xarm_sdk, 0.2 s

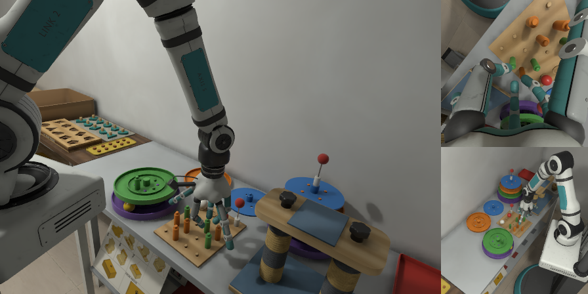R 374 -249 103, 1 1 -100, 93 -36 0, 26, tips 0 -21 146, 112 -37 129, 12 17 146, -12 17 147, -113 -37 129. Base. Camera -172 -459 583, 86 31 -40, 37 -92 9
arm.set_servo_cartesian([373.5, -248.6, 102.8, 179.7, -0.5, 68.8])
arm.set_gripper_position(141)
arm.move_thumb(0.0, -21.0, 146.3)
arm.move_index(112.5, -36.7, 129.5)
arm.move_middle(12.3, 17.4, 146.2)
arm.move_ring(-12.1, 17.2, 146.8)
arm.move_little(-112.8, -36.6, 129.0)
base.move(0.0, 0.0, 0.0)

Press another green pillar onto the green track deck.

arm.set_servo_cartesian([372.0, -257.4, 87.9, 179.6, -0.1, 68.8])
arm.set_gripper_position(143)
arm.move_thumb(0.0, -21.2, 146.4)
arm.move_index(111.9, -36.9, 129.4)
arm.move_middle(12.3, 16.8, 146.1)
arm.move_ring(-11.7, 16.9, 146.3)
arm.move_little(-112.4, -37.0, 129.2)
